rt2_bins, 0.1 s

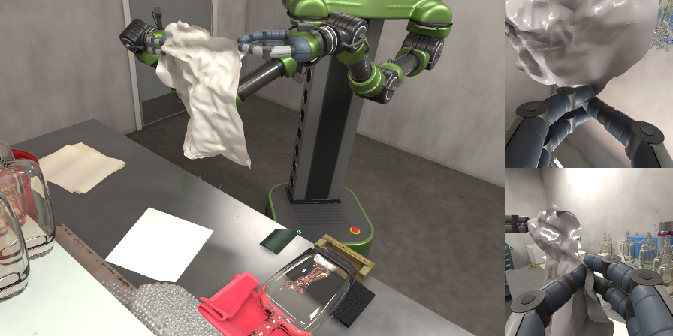R 425 -666 1146, 98 12 14, 12 -99 0, 0, tips 0 -5 145, 12 3 146, -12 2 147. L 610 -484 1205, -2 -100 -7, 100 -1 -9, 0, tips 0 3 146, 12 -4 147, -12 -3 147. Camera 1350 -570 1403, -83 13 -55, 11 99 7

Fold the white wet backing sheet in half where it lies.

0 129 123 125 128 129 127 255 128 128 128 128 128 128 128 128 128 123 126 125 128 128 132 255 128 128 128 128 128 128 128 128 128
